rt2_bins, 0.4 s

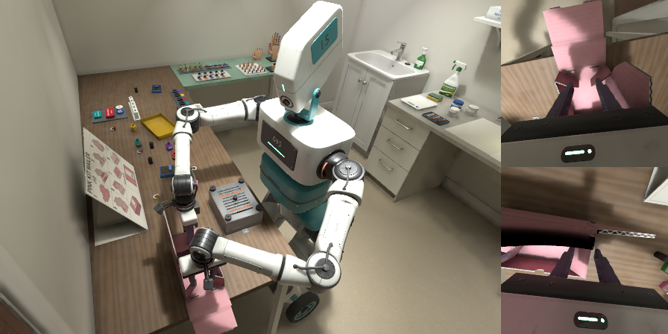R 484 -22 58, 0 0 -100, -12 -99 0, 48. L 511 163 70, -2 -19 -98, 99 -13 1, 54. Base. Camera 675 640 953, -43 -64 -64, -85 52 5

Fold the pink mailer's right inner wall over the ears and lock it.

0 127 121 114 97 131 128 190 128 128 128 128 128 128 146 128 128 128
